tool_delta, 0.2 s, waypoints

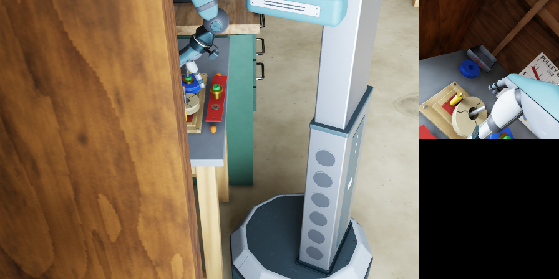R -133 881 1355, 0 100 0, -100 0 2, 96, tips 15 -12 123, 24 106 124, 6 106 125. Base. Camera 1847, -4 63 77, 100 6 0

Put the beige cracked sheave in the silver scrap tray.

R500500537500500500500t500501500i499500500m500500500 B500500500
